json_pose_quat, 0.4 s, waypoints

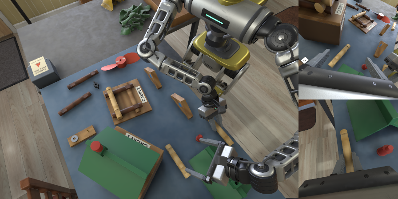R 292 251 18, 14 61 -78, 98 -22 0, 23. L 484 267 119, 20 -74 -64, -97 -26 0, 110. Base. Camera 673 261 771, -31 -37 -88, -72 69 -4
{"right": {"position": [0.292, 0.251, 0.018], "rotation": [0.208, -0.736, -0.589, -0.260], "gripper": 0.023}, "left": {"position": [0.484, 0.267, 0.119], "rotation": [0.260, 0.719, -0.550, 0.335], "gripper": 0.110}, "base": [0.000, 0.000, 0.000]}

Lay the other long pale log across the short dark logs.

{"right": {"position": [0.292, 0.219, 0.062], "rotation": [0.204, -0.746, -0.577, -0.264], "gripper": 0.000}}
